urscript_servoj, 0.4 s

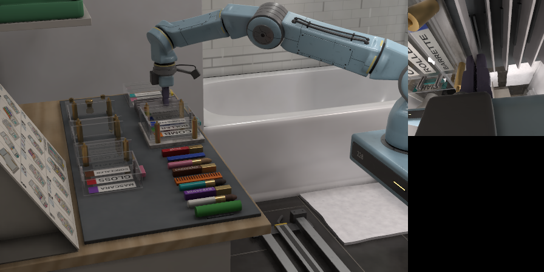R joints 34 70 -17 40 -7 85 -69, 617 -445 68, 1 1 -100, -1 -100 -1, 2. Torso joints 505. Base. Camera 966 1194 665, -25 -88 -39, -96 28 -1
servoj([0.5888, 1.2158, -0.2969, 0.6927, -0.1283, 1.4919, -1.2125])
rq_move(249)
set_torso([0.505])
set_base([0.000, 0.000, 0.0000])

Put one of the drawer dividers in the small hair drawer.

servoj([0.4926, 1.0166, -0.3112, 0.9287, -0.1069, 1.4386, -1.1664])
rq_move(255)
set_base([0.000, 0.000, -0.0001])
